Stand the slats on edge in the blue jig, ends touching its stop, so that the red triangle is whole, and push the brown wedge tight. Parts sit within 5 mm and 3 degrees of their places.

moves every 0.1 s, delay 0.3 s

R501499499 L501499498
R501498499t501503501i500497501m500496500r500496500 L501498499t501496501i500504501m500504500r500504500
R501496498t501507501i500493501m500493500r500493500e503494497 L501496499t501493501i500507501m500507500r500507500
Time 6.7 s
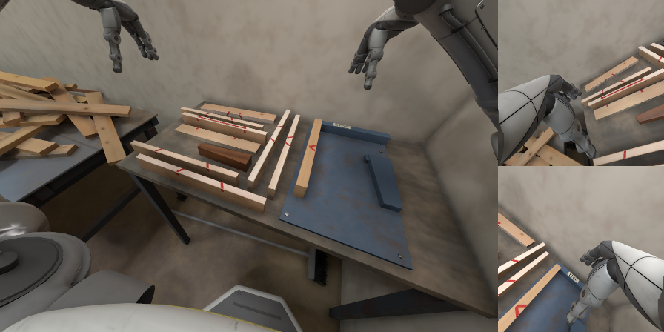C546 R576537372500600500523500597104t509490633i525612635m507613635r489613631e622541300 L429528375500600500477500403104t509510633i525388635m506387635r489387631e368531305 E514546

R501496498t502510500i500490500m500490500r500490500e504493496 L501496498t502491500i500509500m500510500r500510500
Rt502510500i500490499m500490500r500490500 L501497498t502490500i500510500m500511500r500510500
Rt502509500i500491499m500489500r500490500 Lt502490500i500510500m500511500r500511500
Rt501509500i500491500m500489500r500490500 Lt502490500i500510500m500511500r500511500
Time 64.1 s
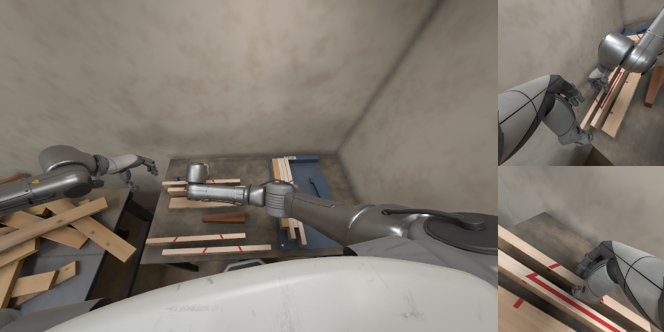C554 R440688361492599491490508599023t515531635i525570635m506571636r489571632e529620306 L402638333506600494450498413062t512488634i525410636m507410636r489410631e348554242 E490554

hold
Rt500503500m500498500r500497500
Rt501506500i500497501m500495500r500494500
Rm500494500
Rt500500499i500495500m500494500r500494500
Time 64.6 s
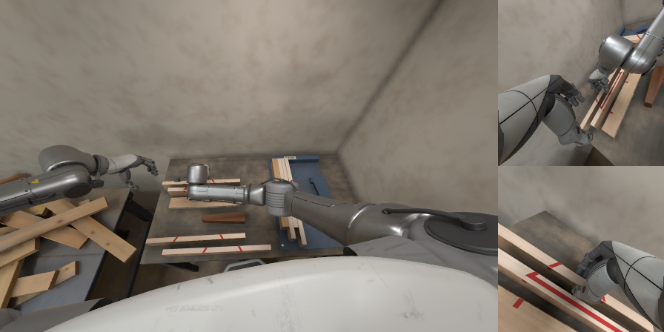C554 R440689361492599491491508599022t515531635i525570635m506570636r489570632e529620306 L402638333506600494450498413062t512488634i525410636m507410636r489410631e348554242 E490554

Rt500502499i500498499m500499499r500494500
Rt502517495i499493498m500497498r500496500
Rt504531489i498488495m500494497r500496499
Rt505539483i497482493m499491496r500494497
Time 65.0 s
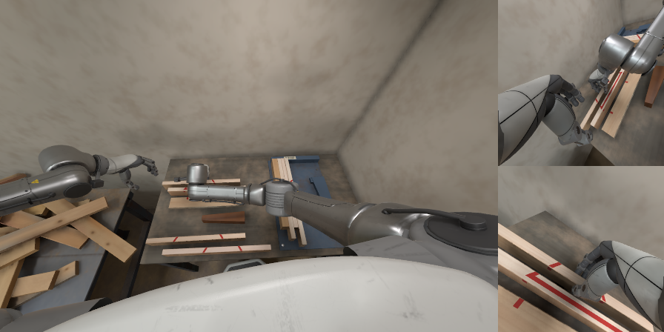C554 R440689361492599491490508599018t515531635i525566636m507565636r489564632e529620306 L402638333506600494450498413062t512488634i525410636m507410636r489410631e348554242 E490554

R502498499t504537484m499490496r500492497
R502494499t504536485i498481493
R501488499499500500500t504535484e501493510
R501477500497500500500t504535484i498480492e503487518
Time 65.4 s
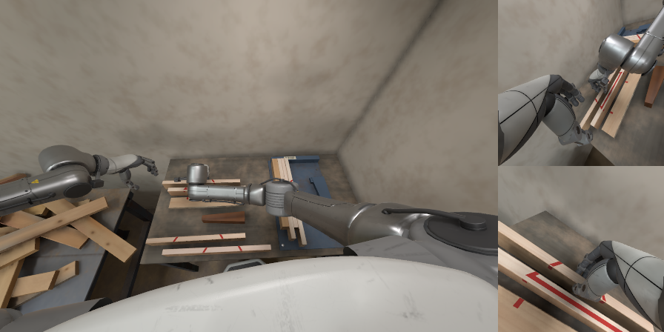C554 R441689361492599491490509599014t516536634i524566635m506566635r488564632e529620306 L402638333506600494450498413062t512488634i525410636m507410636r489410631e348554242 E490554

R501465501494500500500t504535484e503485519
R502457502487499498500t504535484e499480521
R504455502480495497500t504535484
R507464501477486496500t504535484
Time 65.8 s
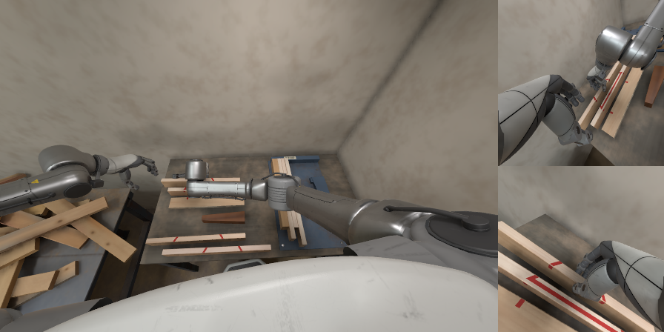C554 R441680361492599486491513599014t516536634i525566636m506566635r488564632e531617312 L402638333506600494450498413062t512488634i525410636m507410636r489410631e348554242 E490554

R510475499478477495500t504535484
R514485497482470494500t503535484r500492497
R516491495486465494500t503535484
R517495493488463493500t503535484
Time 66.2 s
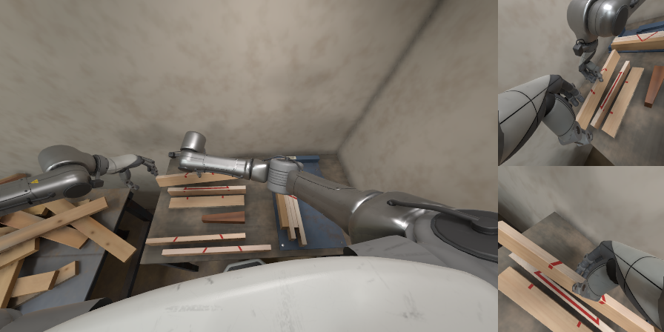C555 R444665360505590457474543587014t516536634i525567636m506566635r488564632e530606321 L402637333506600494450498413062t512488634i525410636m507410636r489410631e348554242 E490554

R519496492491463493500t503535484
R528495492496466498500t503535484
R539496493502469505500t503535484
R553498493507473514500t503535484
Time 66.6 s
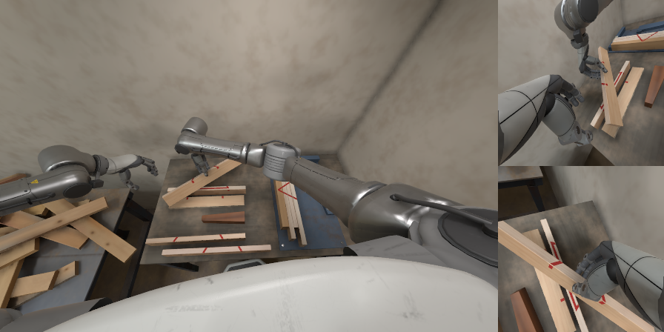C555 R452663357539579453441561554014t516536634i525567636m506566635r488564632e526598326 L402637333506600494450498413062t512488634i525410636m507410636r489410631e348554241 E490554

R565499493509476523500t503534484r501491496
R571499492508478528500t503534484
R571500492506479529500t503534484
R568501493504479528500t503535485r500492497
